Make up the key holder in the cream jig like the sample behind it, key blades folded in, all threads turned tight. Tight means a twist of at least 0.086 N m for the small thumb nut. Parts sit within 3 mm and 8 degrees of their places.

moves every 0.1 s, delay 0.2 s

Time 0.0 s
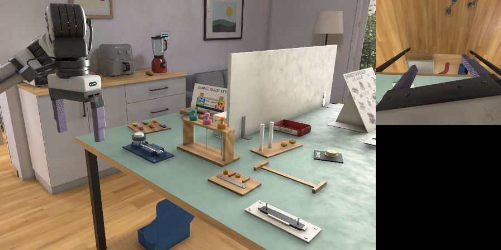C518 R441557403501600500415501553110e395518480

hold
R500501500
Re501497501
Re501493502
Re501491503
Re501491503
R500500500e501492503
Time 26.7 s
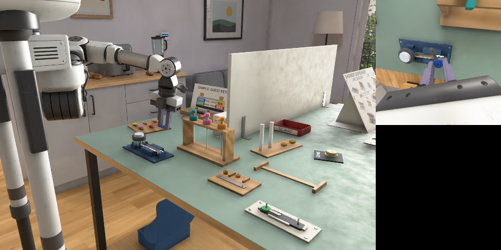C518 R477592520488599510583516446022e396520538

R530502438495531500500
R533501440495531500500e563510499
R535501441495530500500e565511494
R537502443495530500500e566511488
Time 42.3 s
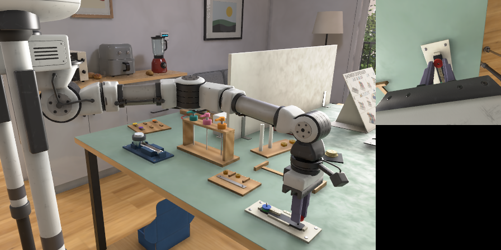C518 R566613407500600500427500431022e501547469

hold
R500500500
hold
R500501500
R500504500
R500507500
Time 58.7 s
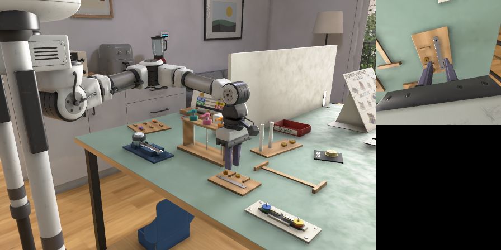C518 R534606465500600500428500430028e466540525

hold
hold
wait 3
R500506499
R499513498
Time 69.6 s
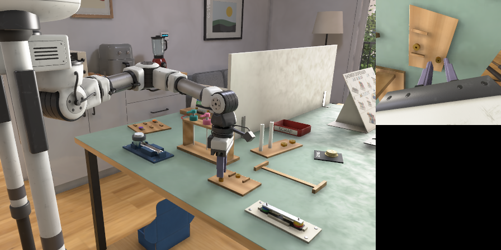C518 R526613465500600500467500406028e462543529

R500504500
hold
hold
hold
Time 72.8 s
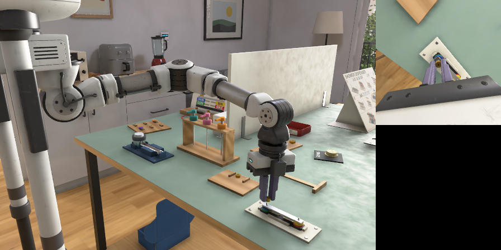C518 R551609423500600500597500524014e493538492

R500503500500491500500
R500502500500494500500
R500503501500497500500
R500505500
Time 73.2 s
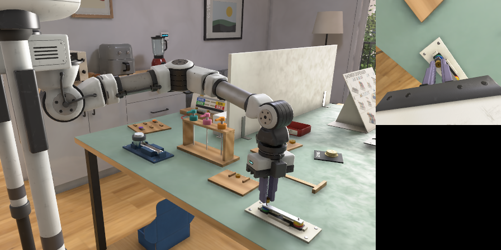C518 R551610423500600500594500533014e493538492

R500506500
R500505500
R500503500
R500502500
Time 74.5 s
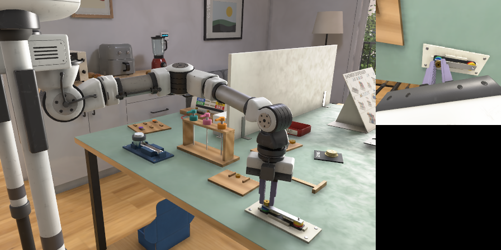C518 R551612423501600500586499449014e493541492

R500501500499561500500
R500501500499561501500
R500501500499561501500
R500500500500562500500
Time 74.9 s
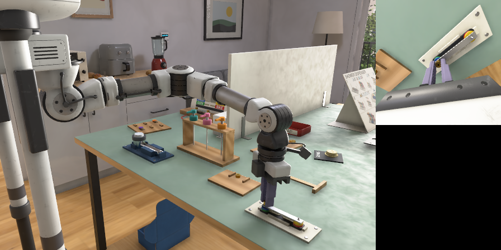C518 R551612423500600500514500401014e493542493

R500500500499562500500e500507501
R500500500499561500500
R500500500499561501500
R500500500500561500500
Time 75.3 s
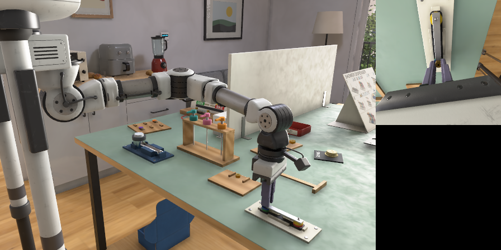C518 R551612423500600500431500427014e493544493

R500500500500561500500
R499500500500561500500
R499500500500561501500
R500500500499561501500
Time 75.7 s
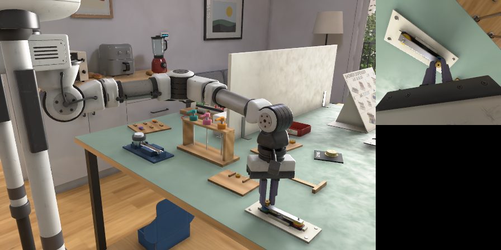C518 R551612423500600500400500508014e493546493

R500500500499561501500
R500500501500562501500
R499500500500562500500
R500500500500561500500
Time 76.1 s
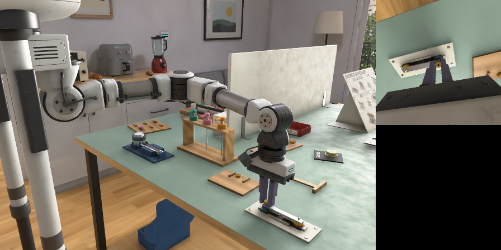C518 R551612423500600500444500583014e493546493

R500500500499561501500
R500500501499561501500
R500500500499558500510
R500499500500537500509
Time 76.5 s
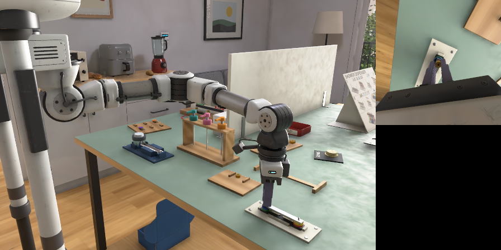C518 R551612423500600500530500596014e493547493

R500499500500514500500
hold
hold
hold
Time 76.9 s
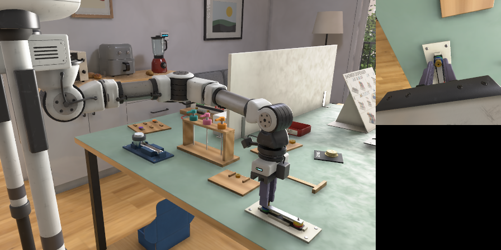C518 R551612423500600500568500573024e493547493

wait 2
R500501500500475500500
R500501500501450500500
R500500500501439500500e500503500
R500500500501439500500
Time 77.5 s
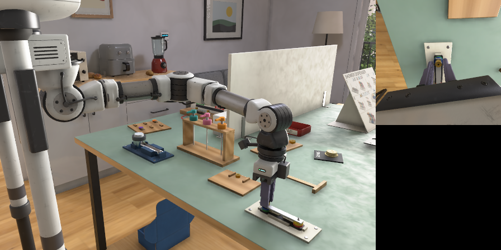C518 R551612423500600500548500588023e493547493

R500500500501439500500
R500500500501439500500
R500500500500439500500
R500500500500439499500
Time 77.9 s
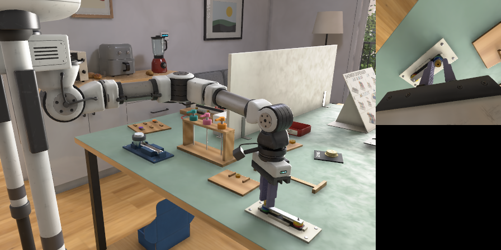C518 R551612423500600500462500592023e493547493

R500500500501438500500
R500500500501438500500
R500500500501439500500
R500500500501439500500
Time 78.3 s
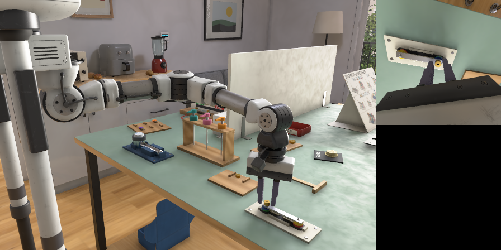C518 R551612423500600500404500527023e493546493

R500500500501439500500
R500500500501439499500
R500500500501439499500
R500500500500438500500
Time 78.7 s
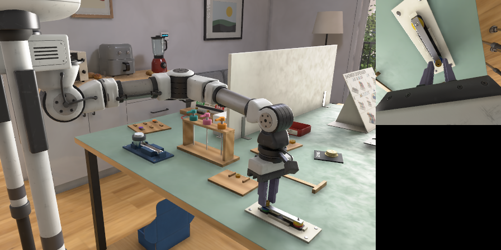C518 R551612423500600500418500442023e493545493

R500500500500438500500
R500500500501439500500
R500500500501439500500
R500500500501439500500e500500500
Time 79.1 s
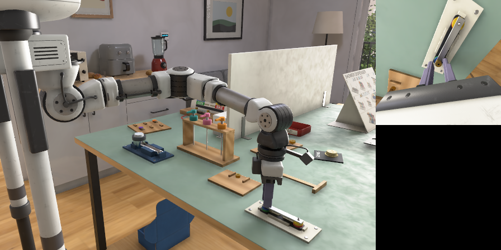C518 R551612423500600500495500400023e493543493

R500500500501439500500
R500500500501439500500
R500500500501438499500
R500500499501438499500
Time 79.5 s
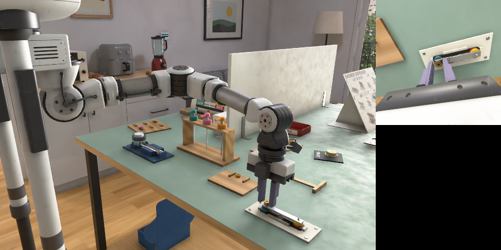C518 R551612423500600500574500433023e493543493

R500500500501439500500
R500500500500443500477
R500500500500464500500
R500500500500486500500
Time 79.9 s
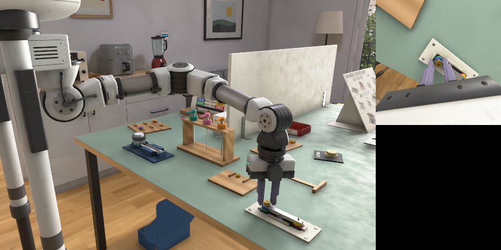C518 R551612423500600500599500516023e493540492

hold
hold
hold
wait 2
R500500500500523500500
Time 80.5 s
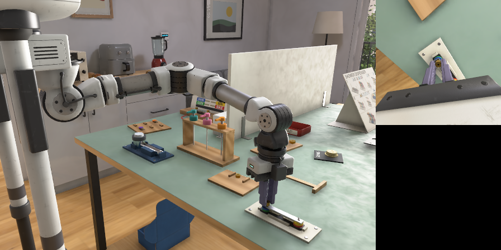C518 R551612423500600500593500537015e493539492

R500500500500546500500
R500500500499556500500
R500500500499557500500
R500500500499557500500
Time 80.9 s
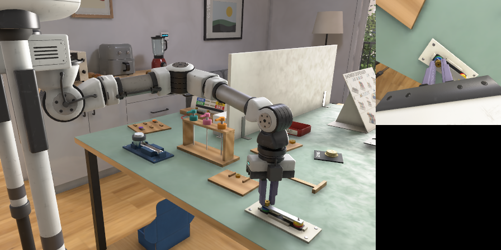C518 R551612423500600500600500496015e493540492

R500500500500557500500
R500500500500557500500
R500500500499557501500
R500500500499557501500
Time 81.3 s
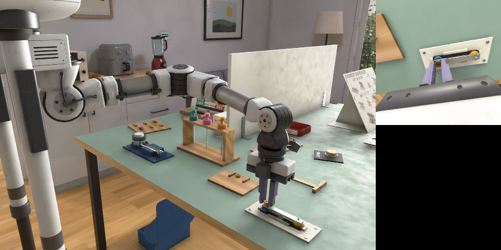C518 R551612423500600500564500423015e493542492

R500500500499557500500
R499500500499557500500
R499500500499557500500
R499500500500557500500
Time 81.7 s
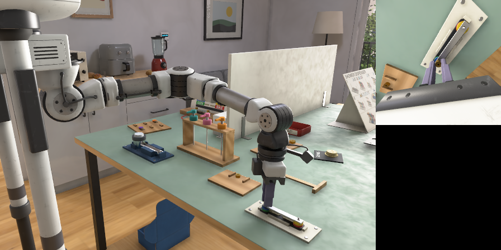C518 R551612423500600500486500401015e493543493

R500500500500557500500
R500500500499557501500
R500500500499557501500
R500500500499557500500
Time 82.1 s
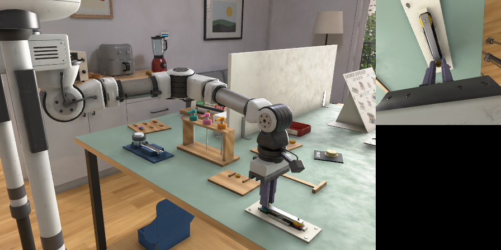C518 R551612423500600500417500444015e493544493

R500500500500557500500
R500500500500557500500
R500500500500557500500
R500500501499557501500e499506502
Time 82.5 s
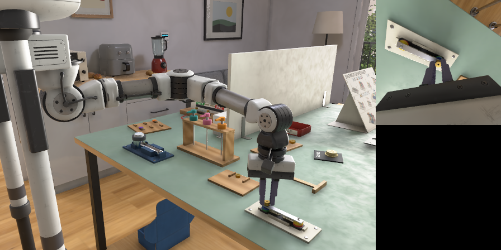C518 R551612423500600500403500524015e493545493

R500500501500557501500
R500500500500557500500
R500500500500557500500
R500500500500557501500
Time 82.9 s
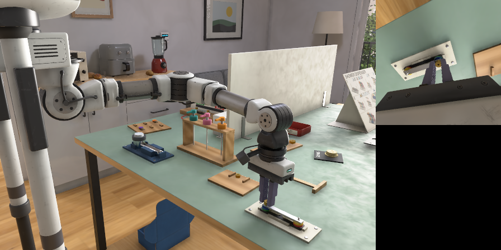C518 R551612423500600500453500588015e493547493

R500500500500557501500
R500500500499557500500
R500500500499554500510
R500500500500534500508
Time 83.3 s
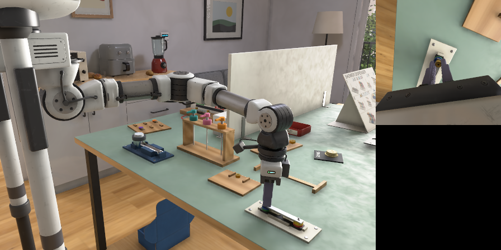C518 R551612423500600500533500594015e493547493

R500500500500513500500
hold
hold
hold
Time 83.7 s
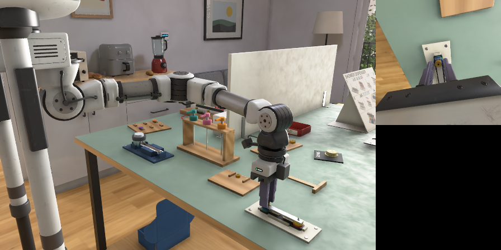C518 R551612423500600500568500573023e493547493

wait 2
R500499500500475500500
R500499500501450500500
R500500500501439500500
R500500500501439500500
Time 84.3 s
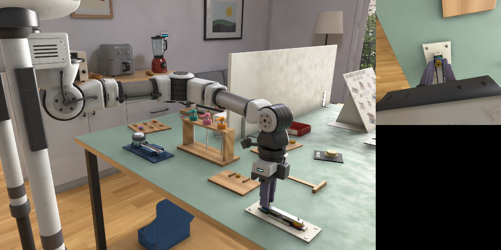C518 R551612423500600500558500581023e493547493

R500500500501439500500
R500500500501439500500
R500500499500438499500
R500500500500438499500
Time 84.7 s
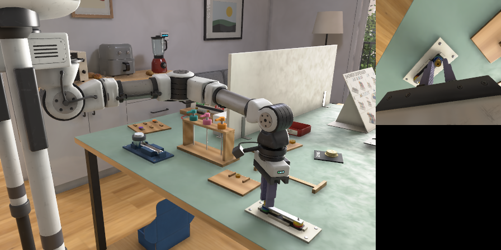C518 R551612423500600500473499596023e493546493

R500500500501439500500
R500500500501439500500
R500500500501439500500e500502500
R500500500500438500500
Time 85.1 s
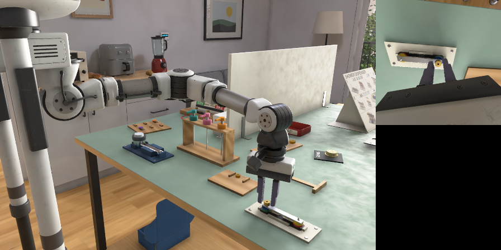C518 R551612423500600500408500539023e493545493

R500500500500438500500
R500500500501439500500
R500500500501439500500
R500500500501439500500
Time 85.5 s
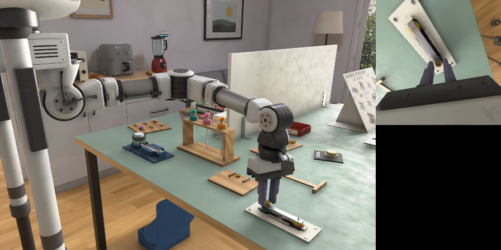C518 R551612423500600500412499452023e493545493

R500500500501439500500
R500500500501438499500
R500500500501438499500
R500500500501439500500
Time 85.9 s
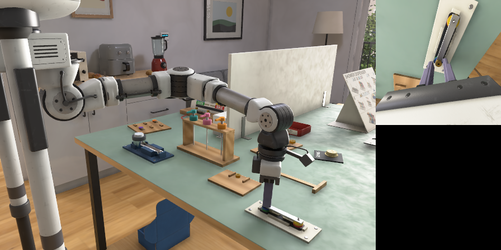C518 R551612423500600500482500402023e493543493

R500500500501439500500
R500500500501439500500
R499500500500439500500
R500500500500438500500
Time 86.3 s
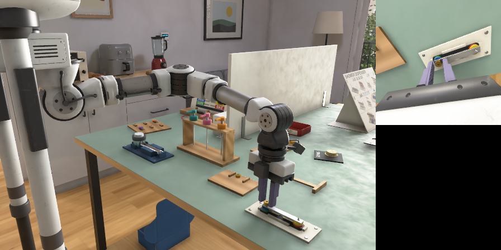C518 R551612423500600500566500425023e493541492

R500500500501438500500
R500500500501443500477e501498498
R500500500501464500500
R500500500500486500500
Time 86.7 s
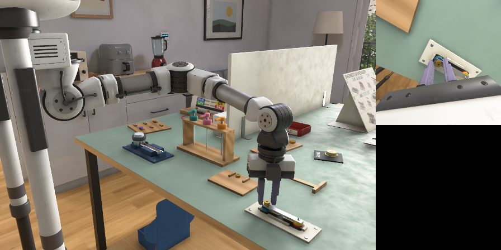C518 R551612423500600500600500506023e493539492

hold
hold
hold
R500500500500525500500
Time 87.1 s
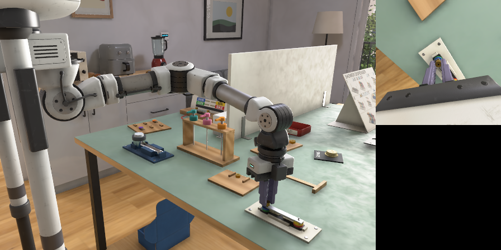C518 R551612423500600500593500537015e493539492

R500500500500550500500
R500500500499561500500
R500500500499561500500
R500500500499561500500
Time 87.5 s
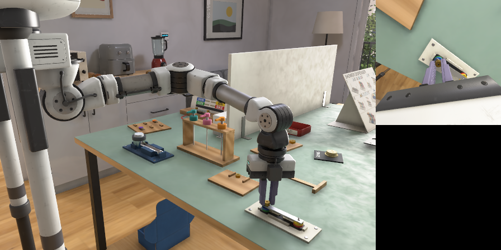C518 R551612423500600500600500492015e493540492

R500500500499561500500
R500500500499561500500
R500500500499562500500
R500500500499562500500
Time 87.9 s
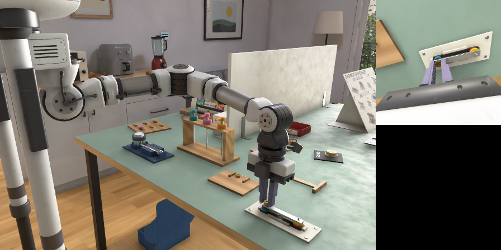C518 R551612423500600500556500417015e493542492

R500500500499561500500
R499500500499561500500
R499500500500562500500
R499500500500562501500
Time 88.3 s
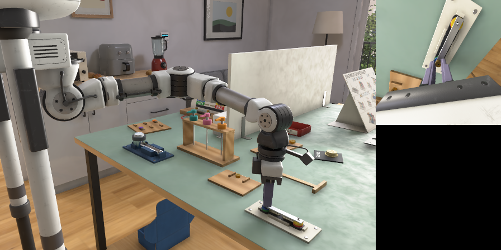C518 R551612423500600500470500405015e493543493

R500500500500561501500
R500501500499561501500
R500501500499561500500
R500501500499561500500
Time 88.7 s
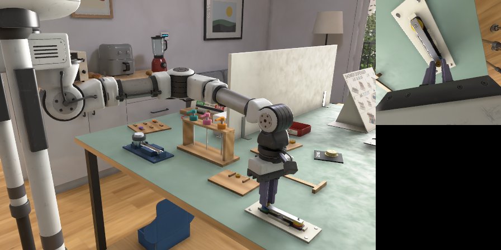C518 R551612423500600500407500464014e493544493

R500501501500562501500
R500501501500562501500
R500501500499561500500
R500501500499561500500
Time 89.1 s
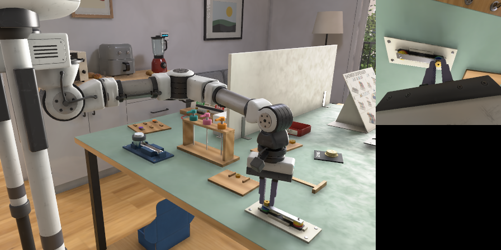C518 R551612423500600500414500551014e493545493

R500501500500562500500
R500501500500562500500
R500500500499561500500
R500500500499561501500
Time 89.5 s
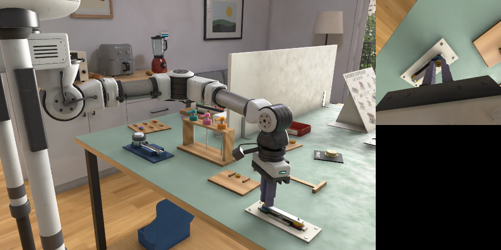C518 R551612423500600500486500599014e493546493

R500501500499557500510
R500501500500537500509
hold
R500500500500502500500
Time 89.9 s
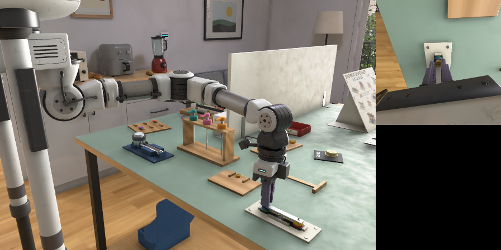C518 R551613423500600500564500577017e493546493

hold
hold
hold
R501500500500475500500
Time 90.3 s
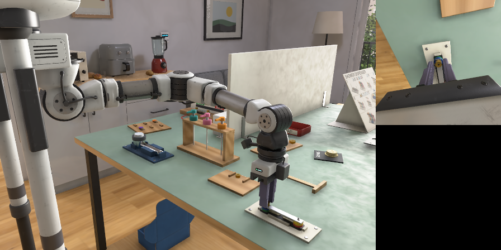C518 R551613423500600500568500573023e493546493

R501500500501450500500e501502499
R500500500501440500500
R500500499501439500500
R500500500501439500500
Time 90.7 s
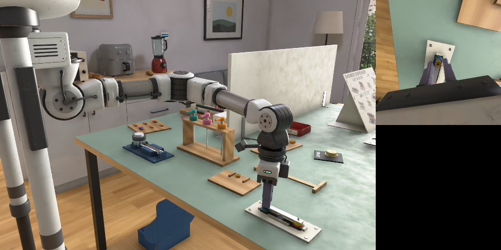C518 R551612423500600500528500596023e493547493

R500499500501439500500
R500500500500438499500
R500500500500438499500
R500500500501439500500
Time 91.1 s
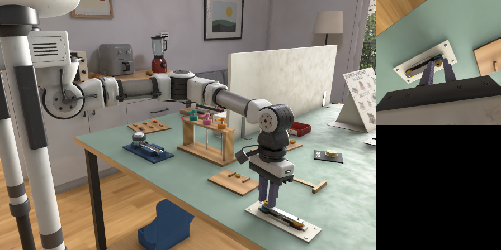C518 R551612423500600500443500582023e493546493

R500500500501439500500
R500500500501439500500
R500500500500439500500
R500500500500439500500
